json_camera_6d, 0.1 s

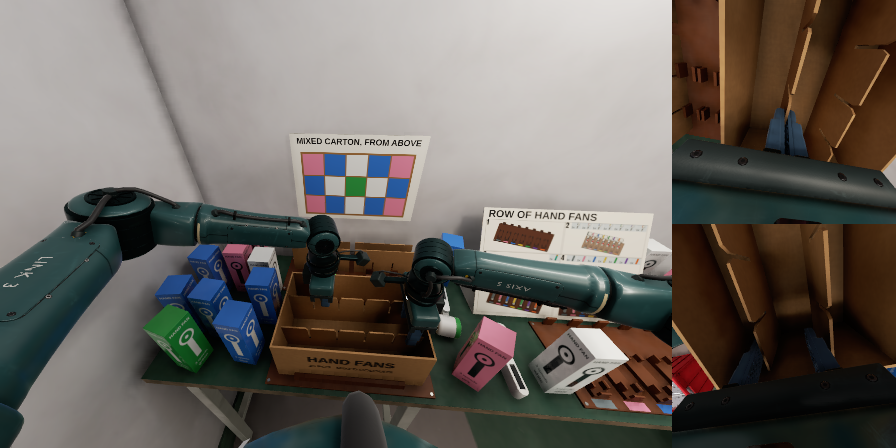R 163 230 504, 0 81 59, 7 -59 80, 53. L -26 187 551, 0 80 60, -8 60 -79, 2. Base. Head 5 36. Camera 577, 0 -81 -59
{"right": {"position": [0.163, 0.230, 0.504], "rotation": [-0.998, -0.044, 0.053, 0.069, -0.591, 0.804], "gripper": 0.053}, "left": {"position": [-0.026, 0.187, 0.551], "rotation": [0.997, 0.043, -0.062, -0.075, 0.603, -0.794], "gripper": 0.002}, "base": [0.000, 0.000, 0.000], "head": [0.087, 0.630]}

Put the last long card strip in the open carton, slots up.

{"right": {"position": [0.164, 0.230, 0.504], "rotation": [-0.998, -0.045, 0.053, 0.069, -0.590, 0.804], "gripper": 0.053}, "left": {"position": [-0.025, 0.195, 0.550], "rotation": [0.997, 0.039, -0.065, -0.075, 0.644, -0.761], "gripper": 0.000}, "base": [0.000, 0.000, 0.000], "head": [0.088, 0.630]}
